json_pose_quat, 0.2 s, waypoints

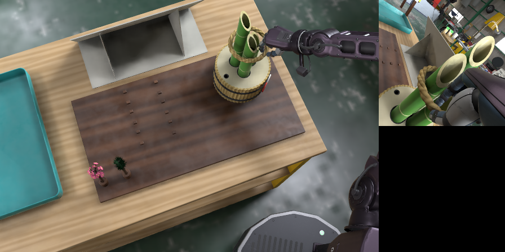R 356 -553 260, 19 -8 -98, 93 -29 21, 3, tips 13 28 104, 14 49 105, 6 38 53, -9 35 47, -18 35 42. Base. Camera 457 68 1354, 6 -31 -95, -98 -21 1
{"arm": {"position": [0.356, -0.553, 0.260], "rotation": [0.089, 0.802, 0.589, 0.055], "gripper": 0.003, "thumb": [0.013, 0.028, 0.104], "index": [0.014, 0.049, 0.105], "middle": [0.006, 0.038, 0.053], "ring": [-0.009, 0.035, 0.047], "little": [-0.018, 0.035, 0.042]}, "base": [0.000, 0.000, 0.000]}

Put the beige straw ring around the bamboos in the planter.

{"arm": {"position": [0.356, -0.553, 0.218], "rotation": [0.090, 0.802, 0.588, 0.054], "gripper": 0.000, "thumb": [0.015, 0.039, 0.100], "index": [0.015, 0.038, 0.101], "middle": [0.005, 0.038, 0.053], "ring": [-0.008, 0.035, 0.047], "little": [-0.018, 0.035, 0.043]}}
